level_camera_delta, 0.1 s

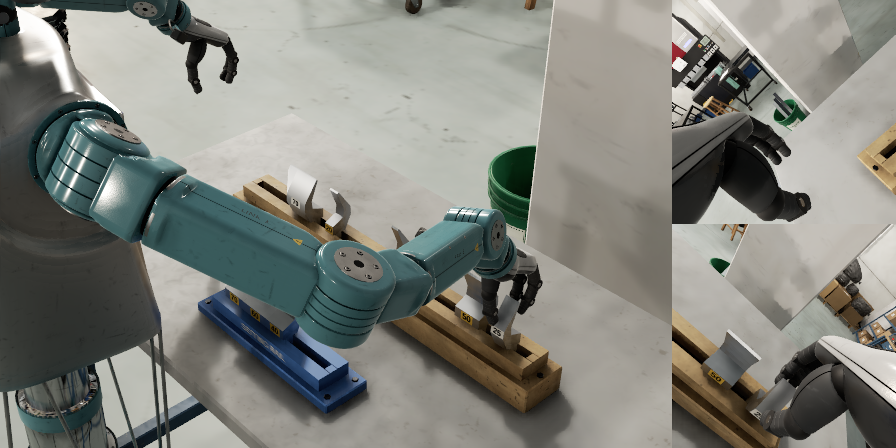R 242 972 1193, 0 100 1, 75 0 66, 34, tips 15 22 124, 21 70 125, 4 70 125. L -234 869 1734, 0 100 0, -75 0 -66, 50, tips 15 -14 124, 21 -79 125, 4 -79 125. Base. Camera 1111, 0 57 82, 100 1 0

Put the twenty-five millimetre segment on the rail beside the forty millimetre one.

R496520495500500500492t500504500i500495500m500495500 L500500500t500500500i500500500m500500500 B500500500
